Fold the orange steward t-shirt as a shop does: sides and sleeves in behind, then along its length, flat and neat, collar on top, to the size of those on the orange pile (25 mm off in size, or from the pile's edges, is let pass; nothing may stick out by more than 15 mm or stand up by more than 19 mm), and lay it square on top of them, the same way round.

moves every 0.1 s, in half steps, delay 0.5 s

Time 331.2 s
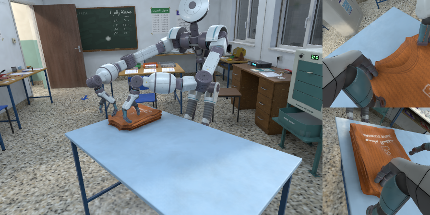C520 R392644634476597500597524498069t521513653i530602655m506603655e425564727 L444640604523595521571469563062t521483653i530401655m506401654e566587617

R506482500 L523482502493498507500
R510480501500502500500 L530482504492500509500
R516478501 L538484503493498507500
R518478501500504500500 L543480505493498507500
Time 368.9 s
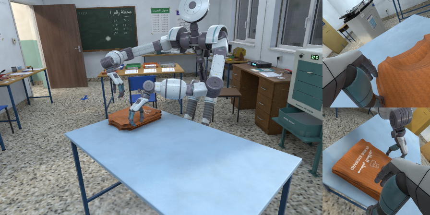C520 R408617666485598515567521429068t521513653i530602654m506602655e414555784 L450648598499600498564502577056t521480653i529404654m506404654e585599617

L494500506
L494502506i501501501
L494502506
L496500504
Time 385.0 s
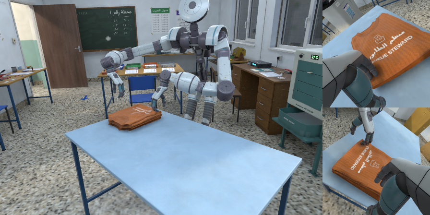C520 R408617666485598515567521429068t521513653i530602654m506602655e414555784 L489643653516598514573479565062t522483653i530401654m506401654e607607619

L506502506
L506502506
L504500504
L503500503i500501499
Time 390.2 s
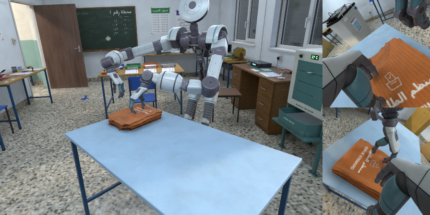C520 R408617666485598515567521429068t521513653i530602654m506602655e414555784 L450639632506600505575492566062t522483653i530401654m506401654e579599620

L500518500
L500512500
L501508501i500499501
L500504500
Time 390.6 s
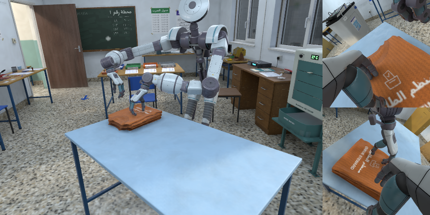C520 R408617666485598515567521429068t521513653i530602654m506602655e414555784 L450643632506600505575492566062t522483653i530401654m506401654e580601621

hold
hold
hold
hold
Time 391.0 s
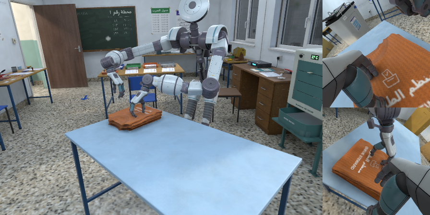C520 R408617666485598515567521429068t521513653i530602654m506602655e414555784 L450645632506600505575492566062t522483653i530401654m506401654e580602621

hold
hold
Li499499499
hold
hold
Li500499500m500499501
hold
hold
hold
Li501500501
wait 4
L500496500
L500488500m500500499
L500478500e498488490
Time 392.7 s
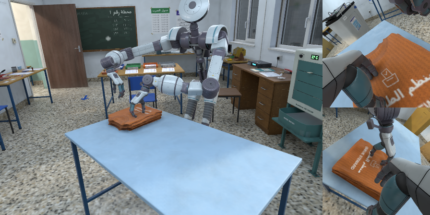C520 R408617666485598515567521429068t521513653i530602654m506602655e414555784 L450645632506600505575492566062t522483653i530401655m506401655e580602621

L500470500i500500499e497486489
L499464499e494486489
L497464500e494488492
L500472500e496488493
L500480500
L500490500
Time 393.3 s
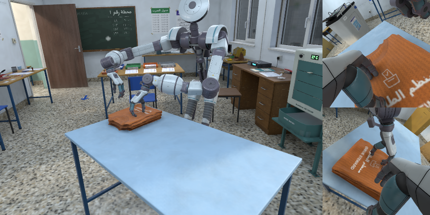C520 R408617666485598515567521429068t521513653i530602654m506602655e414555784 L450642632506600505575492566062t522483653i530401655m506401654e580600620

hold
hold
hold
L503496500t500504500i500496500m500496500
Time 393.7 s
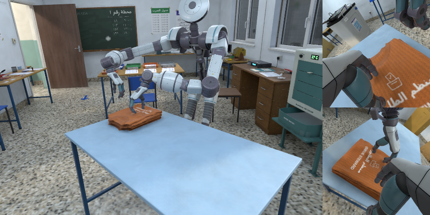C520 R408617666485598515567521429068t521513653i530602654m506602655e414555784 L450636632506600505575492566062t522483653i530401654m506401654e579598619

L507492498t500507500i500493500m500493500
L517482494500498500500t500510500i500490501m500490501
L528474491t500511500i500489500m500489500
L539464488501498499500t500511500i500489500m500489500
L548460485t500511500i500490500m500489500
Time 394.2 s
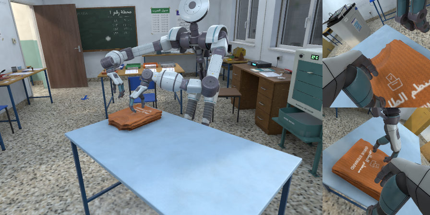C520 R408617666485598515567521429068t521513653i530602654m506602655e414555784 L450635632506600505575492566064t522484653i530400654m506400654e579598619

L555464481501498499500t500511500i500490500m500489500
L558472480501498499500t500511499i500491500m500489500e549488478
L562480479503498497500t500510498m500490500e552488478
L562482476t500506499i500494499e556488479
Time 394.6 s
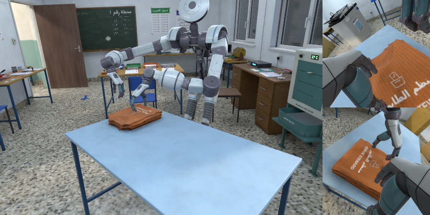C520 R408617666485598515567521429068t521513653i530602654m506602655e414555784 L456629630506600505574492567093t521498653i530385655m506385654e583597616

L563486475e559490482
L565484473501498499500t500501500
L566488472
L565492473
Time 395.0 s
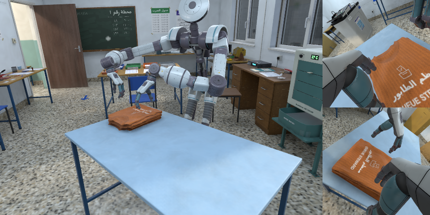C520 R408617666485598515567521429068t521513653i530602654m506602655e414555784 L466624627506600506573491568117t521510652i530374655m506373655e593595612

L556494473
L545496479501500499500
L531500485
L518500493
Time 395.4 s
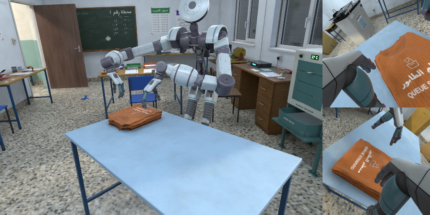C520 R408617666485598515567521429068t521513653i530602654m506602655e414555784 L479621622507600507572490568119t521514652i530370654m506370655e605593609

hold
hold
hold
L500500506
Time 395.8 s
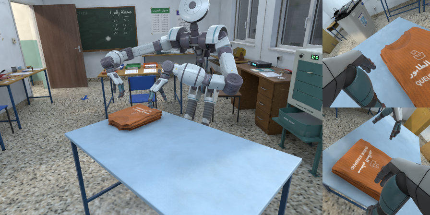C520 R408617666485598515567521429068t521513653i530602654m506602655e414555784 L489620617507599507572490568119t521514652i530370654m506370655e615592607

L500502511501500499500
L501502528e492500500
L501504542501500499500
L501506557501500496500
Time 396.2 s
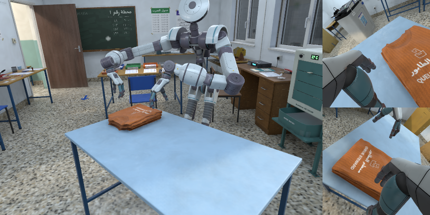C520 R408617666485598515567521429068t521513653i530602654m506602655e414555784 L490620617507599508572489568119t521514652i530370654m506370655e616592607

L501514565
L501516565503502497500
L501520565503502497500
L503522561504502496500
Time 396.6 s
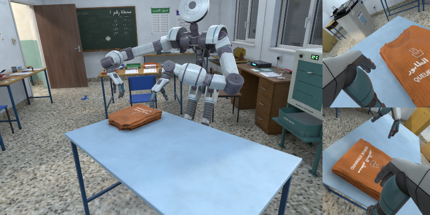C520 R408617666485598515567521429068t521513653i530602654m506602655e414555784 L490621623508599508572488568119t521514652i530370654m506370655e615592608

L503526561504502496500
L501530557503502497500e486518514
L501534554501502499500
L502536547501502499500
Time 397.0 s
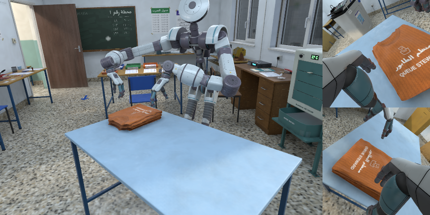C520 R408617666485598515567521429068t521513653i530602654m506602655e414555784 L491624636511599510572486568119t521514652i530370654m506370655e611597611

L502534538501502499500
L502526524501502499500
L500516514
hold
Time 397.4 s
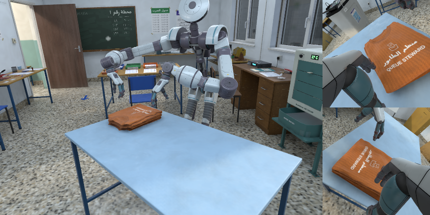C520 R408617666485598515567521429068t521513653i530602654m506602655e414555784 L491630646512599511573483567119t521514652i530370654m506370655e608601614

L500506503
L501508499
L501512499
L500514500
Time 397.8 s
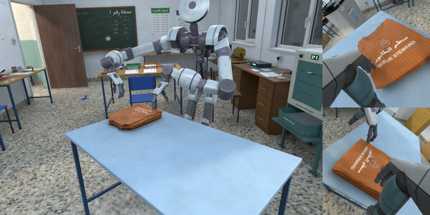C520 R408617666485598515567521429068t521513653i530602654m506602655e414555784 L491635652513598512573482566119t521514652i530370654m506370655e608604617

L501516501
L501518501
L501516499
L500516500
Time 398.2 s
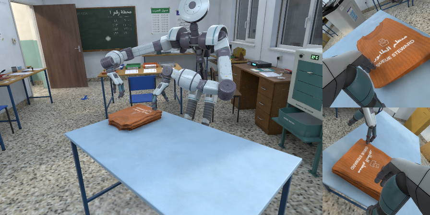C520 R408617666485598515567521429068t521513653i530602654m506602655e414555784 L492637652513598512573482566119t521514652i530370654m506370655e608605617

L501516501
L503516503
L501514501
L501510501
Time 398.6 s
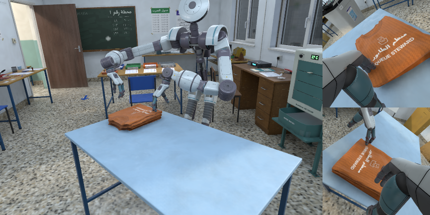C520 R408617666485598515567521429068t521513653i530602654m506602655e414555784 L492640652513598512573482566119t521514652i530370654m506370655e609606618

hold
hold
hold
L500502500m500501500
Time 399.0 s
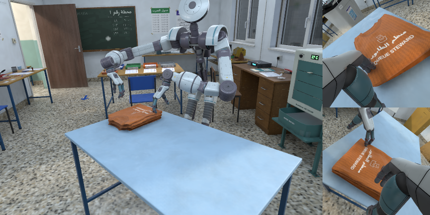C520 R408617666485598515567521429068t521513653i530602654m506602655e414555784 L492643652513598512573482566119t521514652i530370654m506370655e610607619

Rt500497500i500503500m500504500 L500500500
Rt500493500i500507500m500507500 L500498500
R497498503t500490500i500510500m500510500 L500490500
R496498504t500489500i500511500m500510500 L500482500e493490490
R496496507t500489500i500511500m500511500 L500470500e490486487
R495494509t500489500i500511500m500511500 L499460499
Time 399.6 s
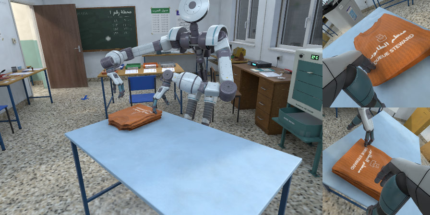C520 R408617666485598515567521429071t521512653i530604654m506604655e414555784 L492643652513598512573483566119t521514652i530370653m506370654e611607619

R492492511t500489500i500510500m500511500 L501450499
R490492513t500490498i500505500m500511499 L507444496
R490494516t500493499i500506499 L517444491500500500500
R490492516m500504500 L527442484499498501500
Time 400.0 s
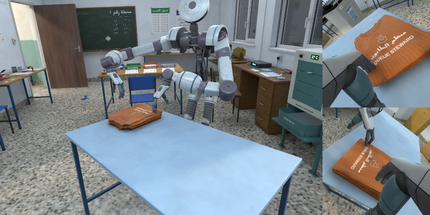C520 R408617667485598515567521429095t521500653i530616655m506616655e414555785 L492640652513598512573483566119t521514652i530370653m506370654e610606618

R490490516 L535448481499498501500e525474480
R492490514 L539458477e534474480
R490490513 L540468472500498500500e539476482
R490492513 L540474472500498500500e542480485
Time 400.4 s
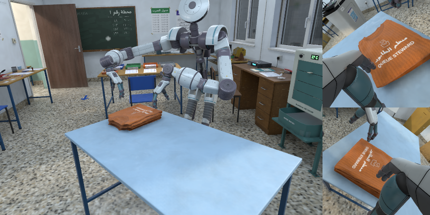C520 R406615670485598515567521429119t521487652i530628654m506630654e414554787 L494628651513599512573483566119t521514652i530370653m506370654e608603615

R489490514 L539476468
R489490514 L542478465
R489492514 L545482462500498500500
R489492514 L547484459
